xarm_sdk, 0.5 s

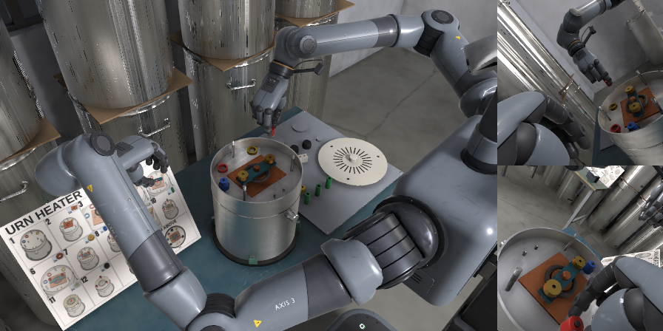R 526 20 305, 0 0 -100, -18 98 0, 5, tips 16 31 123, 25 59 125, 6 45 63, -14 43 56. L 523 367 373, 10 -33 -94, -26 90 -34, 20, tips 17 -29 123, 25 -65 125, 6 -65 124, -14 -66 121. Base. Camera -51 624 991, 52 -48 -70, -67 -74 0
right.set_servo_cartesian([526.3, 20.5, 304.8, -179.8, -0.2, -169.9])
right.set_gripper_position(43)
right.move_thumb(16.1, 31.0, 123.1)
right.move_index(24.6, 59.4, 124.9)
right.move_middle(5.6, 45.3, 62.9)
right.move_ring(-13.6, 43.1, 56.0)
left.set_servo_cartesian([522.9, 366.8, 372.5, -159.8, 0.1, -163.6])
left.set_gripper_position(174)
left.move_thumb(16.8, -28.5, 123.3)
left.move_index(25.1, -64.9, 124.9)
left.move_middle(5.6, -64.5, 124.4)
left.move_ring(-14.2, -65.5, 121.1)
base.move(0.0, 0.0, 0.0)

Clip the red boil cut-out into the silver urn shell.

right.set_servo_cartesian([550.4, 138.9, 304.7, -180.3, 0.3, -154.2])
right.set_gripper_position(0)
right.move_thumb(20.4, 48.9, 117.8)
right.move_index(23.6, 41.5, 117.6)
right.move_middle(5.6, 45.3, 62.8)
right.move_ring(-13.4, 43.2, 56.0)
left.set_servo_cartesian([523.1, 367.1, 372.7, -159.8, 0.1, -163.6])
left.set_gripper_position(178)
left.move_thumb(16.6, -27.7, 123.8)
left.move_index(24.7, -64.8, 125.1)
left.move_middle(5.6, -64.7, 124.5)
left.move_ring(-14.6, -65.4, 121.2)
